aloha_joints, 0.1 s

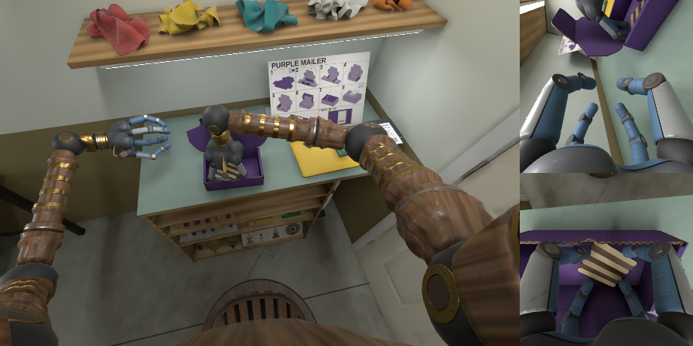R joints 21 61 -90 97 58 -93 30, 614 51 889, 5 -1 -100, 70 71 3, 84, tips 0 -52 179, 52 0 179, 0 52 179, -52 0 179. L joints 68 41 -69 82 106 -74 -16, 733 275 989, 30 -90 -31, -88 -13 -46, 58, tips 0 39 179, 39 0 179, 0 -38 179, -39 0 179. Torso joints 413. Base. Head -7 57. Camera 107 -6 1644, 53 -7 -84, -13 -99 0
[1.184, 0.711, -1.201, 1.430, 1.857, -1.300, -0.278, 0.29, 0.000, 0.039, 0.179, 0.039, 0.000, 0.179, 0.000, -0.038, 0.179, -0.039, 0.000, 0.179, 0.362, 1.059, -1.579, 1.697, 1.010, -1.619, 0.529, 0.43, 0.000, -0.052, 0.179, 0.052, 0.000, 0.179, 0.000, 0.052, 0.179, -0.052, 0.000, 0.179, 0.413, 0.000, 0.000, 0.000, -0.128, 0.998]

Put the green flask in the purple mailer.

[1.184, 0.711, -1.201, 1.430, 1.857, -1.300, -0.278, 0.30, 0.000, 0.039, 0.179, 0.039, 0.000, 0.179, 0.000, -0.039, 0.179, -0.038, 0.000, 0.179, 0.362, 1.068, -1.567, 1.709, 1.020, -1.634, 0.534, 0.43, 0.000, -0.052, 0.179, 0.052, 0.000, 0.179, 0.000, 0.052, 0.179, -0.052, 0.000, 0.179, 0.413, 0.000, 0.000, 0.000, -0.127, 0.998]
